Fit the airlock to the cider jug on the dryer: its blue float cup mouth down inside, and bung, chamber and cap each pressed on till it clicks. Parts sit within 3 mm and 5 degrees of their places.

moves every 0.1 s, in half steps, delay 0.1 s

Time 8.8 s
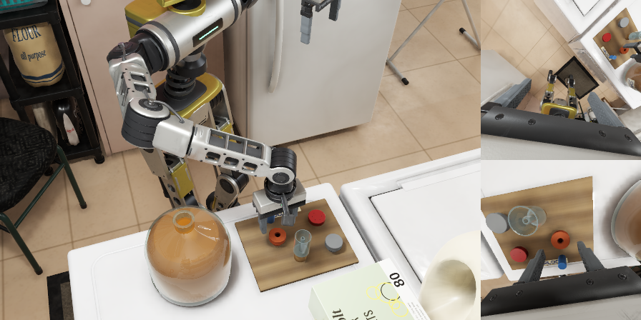C548 R519754422500600500407500464062e451678433 L545675508500600500437500422110e540634579

R502502501
hold
hold
hold
R501508498
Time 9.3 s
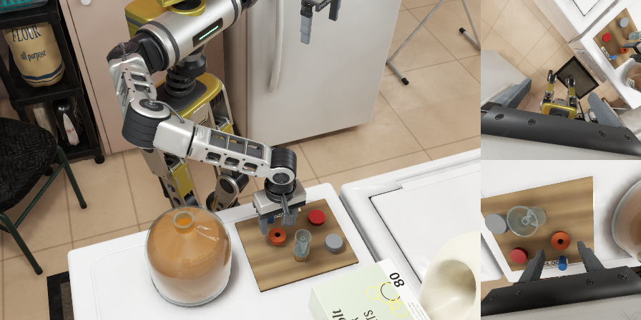C548 R519754423500600500407500464062e451678433 L545675508500600500437500422110e540634579

R501518494
R501526494
R502530496
R501528498
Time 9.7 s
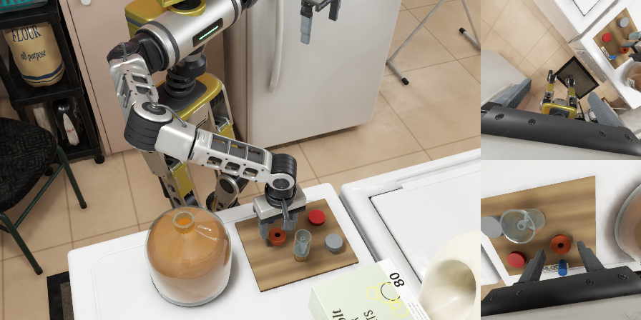C548 R519759422500600500407500464062e452681433 L545675508500600500437500422110e540634579

R501524498
R501516498
R500510500
hold
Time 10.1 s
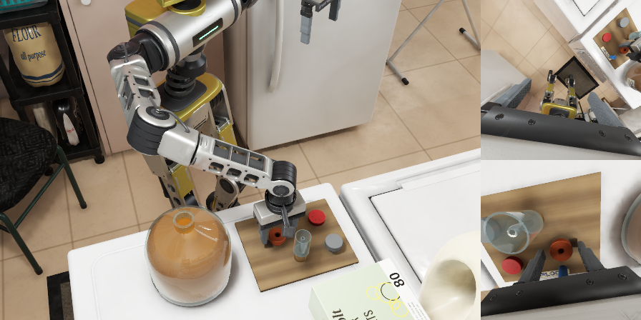C548 R520763421500600500407500464062e453683433 L545675508500600500437500422110e540634579

hold
R500500500502500501500
hold
hold
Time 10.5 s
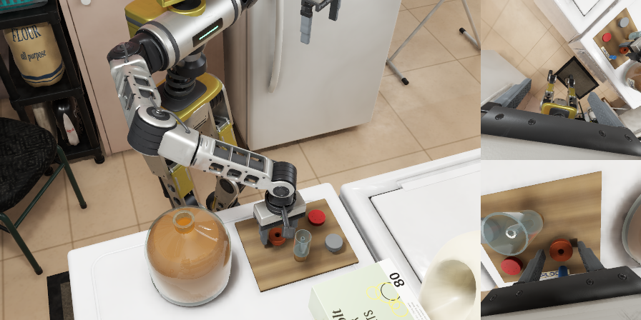C548 R520763421500600501407500464062e453683433 L545675508500600500437500422110e540634579

hold
R500500500500500500471
hold
hold
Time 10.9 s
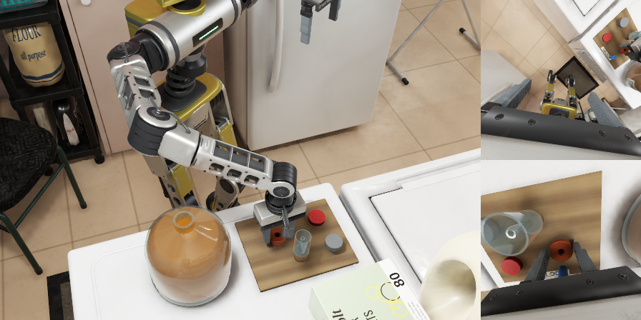C548 R520763421500600501407500464040e453683433 L545675508500600500437500422110e540634579

hold
R498490499
R498472499
R498448499500502500493
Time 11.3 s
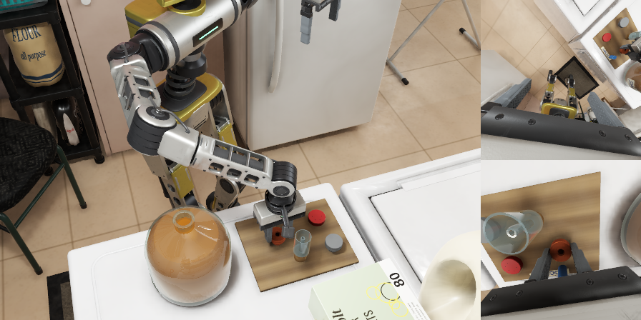C548 R519762421500600501407500464038e453683433 L545675508500600500437500422110e540634579

R492428498500502500504
R485416494500502500500e476458503
R475410491e469456504
R465410489500502500500e458460503
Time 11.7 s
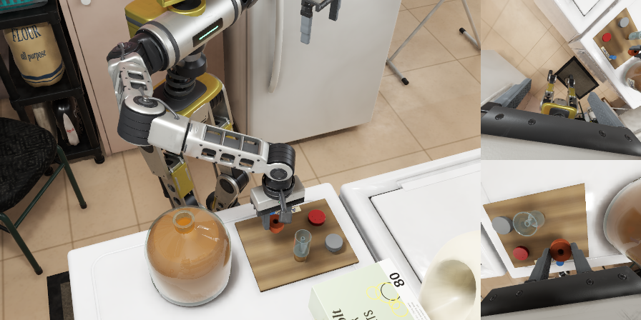C548 R516743420500600500406500465038e447673434 L545675508500600500437500422110e540634579

R456412484500504500500e453464503
R449416480
R445420480502502501500
R441424478
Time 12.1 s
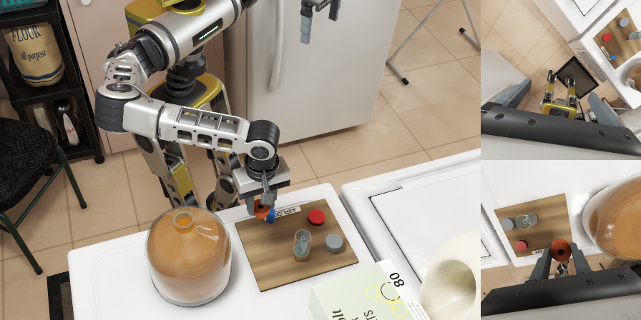C548 R505724416501600501406501467037e435667434 L545675508500600500437500422110e540634579

R435428477499502502500
R430434474499504502500
R428438473
R425442472500504500500
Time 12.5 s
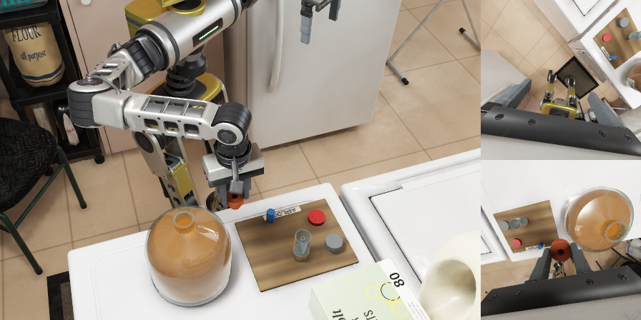C548 R490709411500600500405500469037e423665435 L545675508500600500437500422110e540634579

R422448472e448496509
R424458473499502502500
R430470474499502502500
R443486479
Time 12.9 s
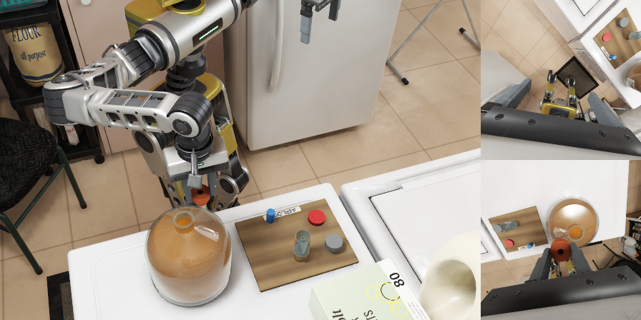C548 R476701405500600500404500471037e415665436 L545675508500600500437500422110e540634579

R461502484500502500500
R477510492
R490510497
R498506499
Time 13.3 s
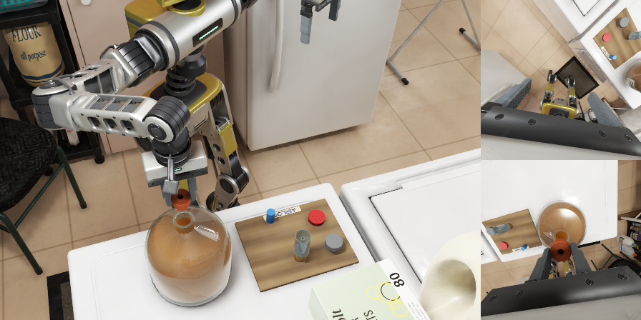C548 R468701403500600500404500472037e408668437 L545675508500600500437500422110e540634579

R500504500
hold
hold
hold
R500510500500500500490
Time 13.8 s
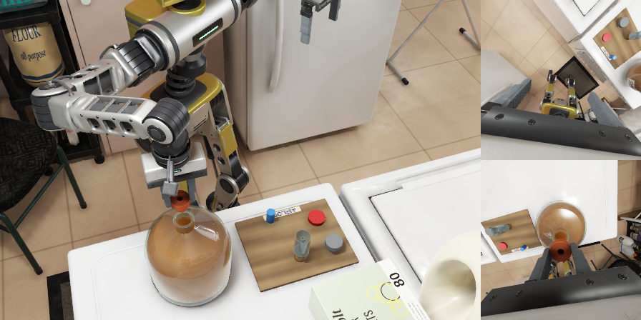C548 R468702403500600500404500472037e408669436 L545675508500600500437500422110e540634579

R500522500
R500532500
R500536500
R500530500
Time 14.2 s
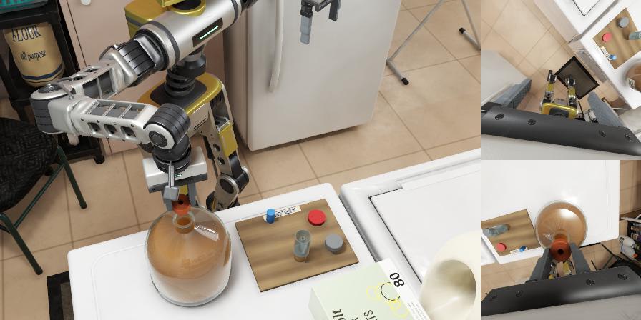C548 R468707403500600500404500472036e407672436 L545675508500600500437500422110e540634579

R500522500
R502518501
R500516500
R500516500
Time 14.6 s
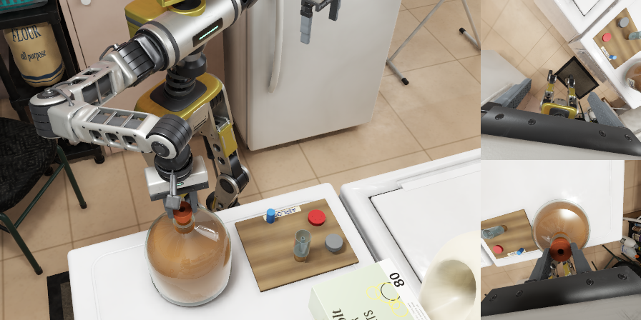C548 R468712403500600500404500472038e406673436 L545675508500600500437500422110e540634579

R500516500
R500518500
R498518499502500501500e500498500
R499518497504500502500
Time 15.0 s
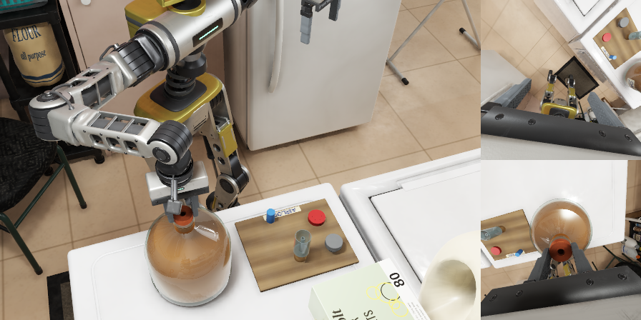C548 R468715403500600500404500472040e405674436 L545675508500600500437500422110e540634579

R497522496
R497526496504500502500
R496528495
hold
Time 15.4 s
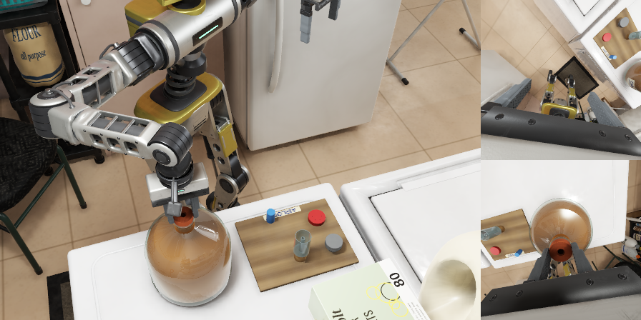C548 R468716403500600501404500471040e406674435 L545675509500600500437500422110e541634579

hold
R499518497501502503500
R500508500499502502500
R500502500
R500498500497500501500
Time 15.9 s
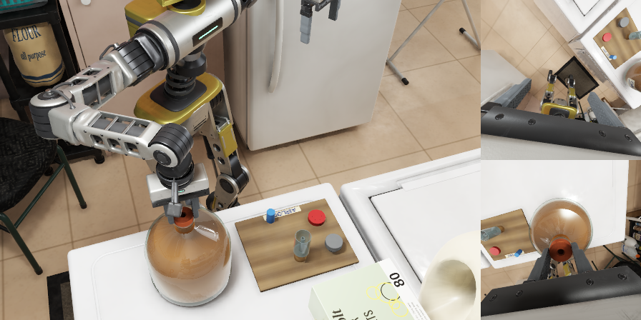C548 R468716403500600501404500472040e406674435 L545675508500600500437500422110e541634579

hold
hold
hold
hold
R502496501500500500518
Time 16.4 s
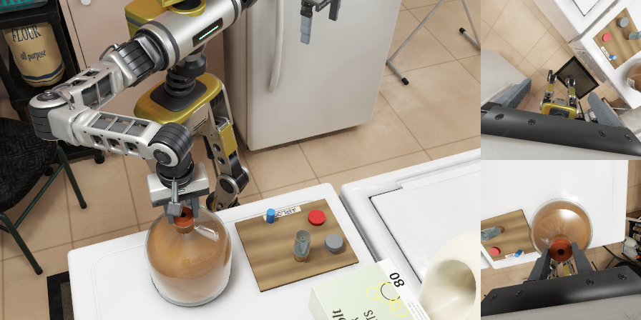C548 R468716403500600500404500472040e405674436 L545675508500600500437500422110e540634579

hold
R500498500
hold
R500490500
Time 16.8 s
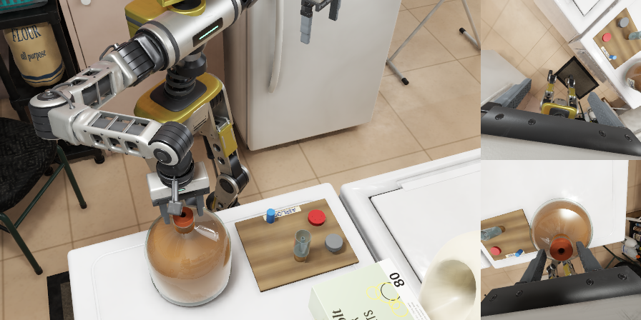C548 R468715403500600500404500472058e405674436 L545675508500600500437500422110e540634579

R500472500
R514458503
R542454506
R571468508
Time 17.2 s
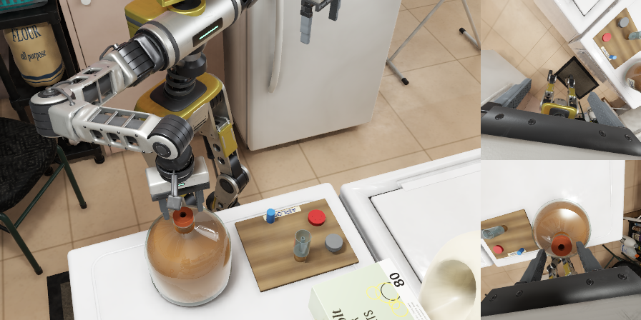C548 R471708403500600500404500472058e410669436 L544675508500600500437500422110e540634579

R592492510
R599514509e584474499
R601526510
R598534511
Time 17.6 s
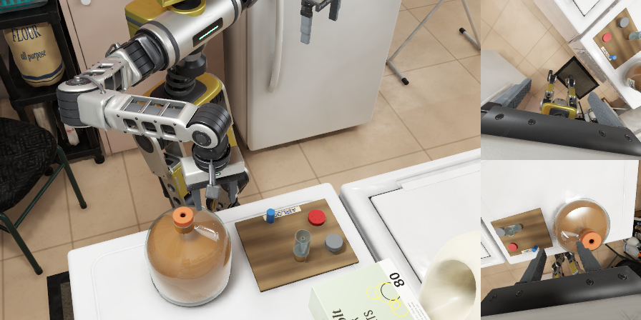C548 R490708405499600500404500472058e429664435 L545675508500600500437500422110e540634579

R596542510
R593546508
R592550510
R587556510
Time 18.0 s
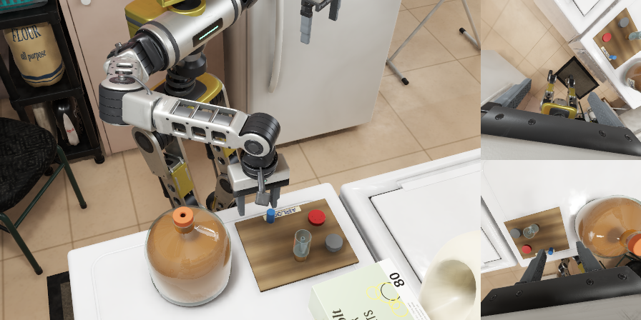C548 R511717407499600501404500472058e448667436 L545675508500600500437500422110e540634579

R584562508
R573564507
R556562505
R538554502
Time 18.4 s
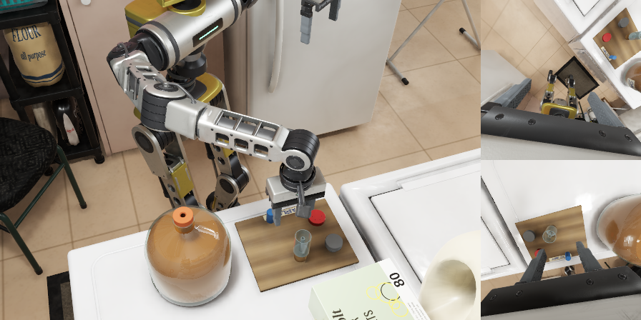C548 R528730410499600501404500472058e464675440 L545675508500600500437500422110e540634579

R522542500
R511528501
R504516500
R501508498
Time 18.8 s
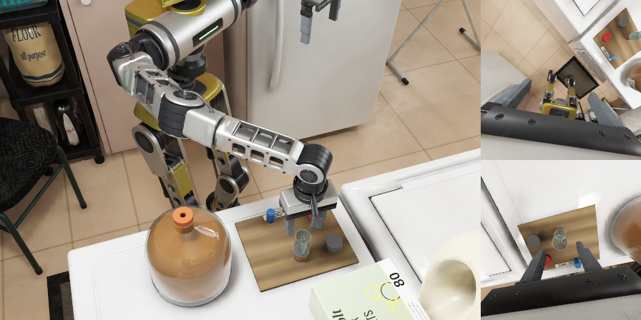C548 R533738410500600500404500472058e468679441 L545675508500600500437500422110e540634579

R500504500
hold
hold
R498500499
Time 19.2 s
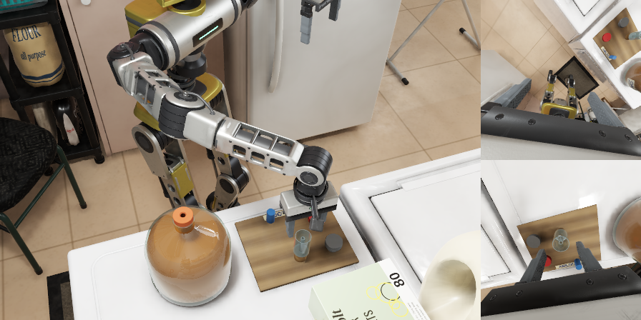C548 R533739410500600500404500472058e468680441 L545675508500600500437500422110e540634579

hold
hold
R500514500
R500528500
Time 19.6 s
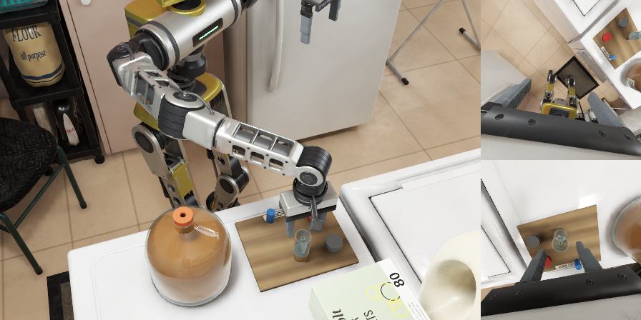C548 R533740410500600500404500472058e468680440 L545675508500600500437500422110e540634579

R500542500e503512499
R500548500
R500546500
R500538500
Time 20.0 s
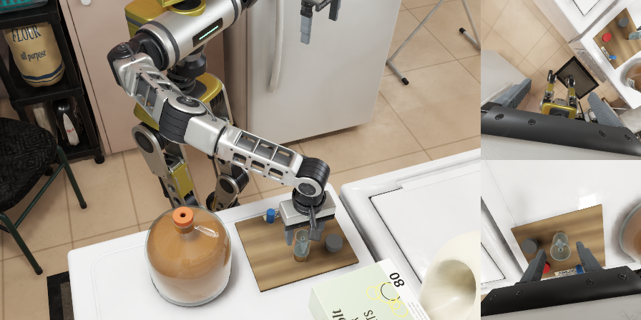C548 R533750410500600500404500472058e468684440 L545675508500600500437500422110e540634579

R500524500
R500514500
hold
R500502500
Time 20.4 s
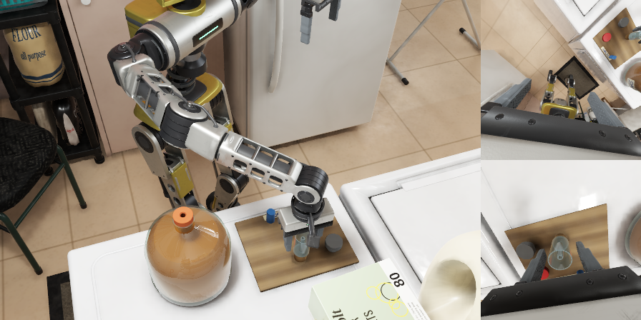C548 R533754410500600500404500472058e469686440 L545675508500600500437500422110e540634579

hold
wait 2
R500500500500500500460
R500500500500500500460
R500500500500500500460
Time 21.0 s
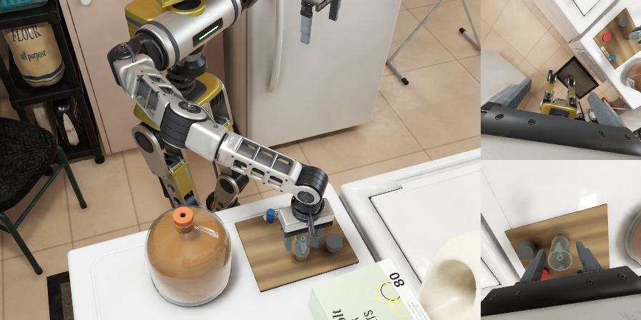C548 R533754410500600500404500472037e468686440 L545675508500600500437500422110e540634579

R500500500500500500490
R500488500500500500490
R500468500500500500490
R500444500
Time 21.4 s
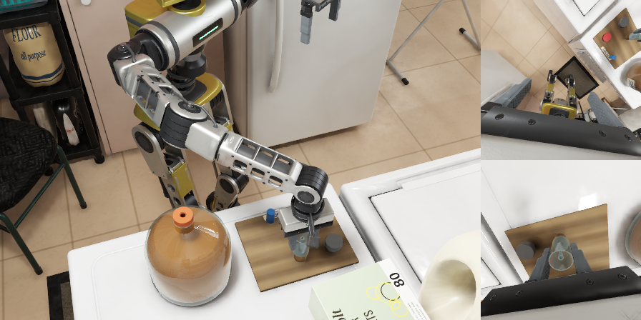C548 R533752410500600500404500472037e468684440 L545675508500600500437500422110e540634579

R499424502
R488412498
R466408496
R446410494
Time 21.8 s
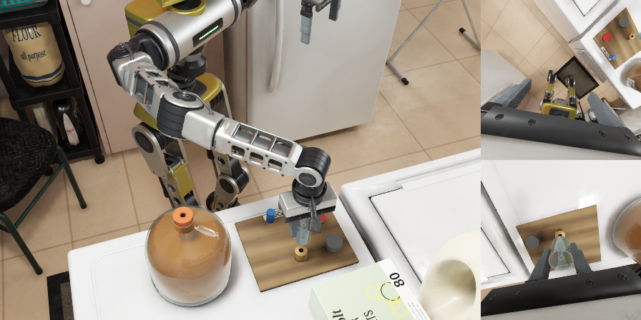C548 R531735410500600500404500472037e464675440 L545675508500600500437500422110e540634579

R433416494e434448488
R425424492e429454490
R421430492e426462490
R417434490
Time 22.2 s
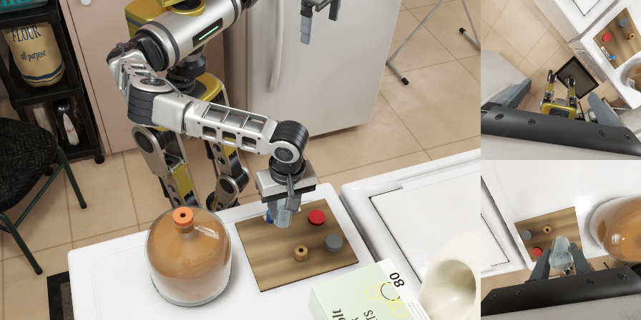C548 R516717408500600500404500472037e447665437 L545675508500600500437500422110e540634579

R414436491
R413438490
R413440490
R410444491
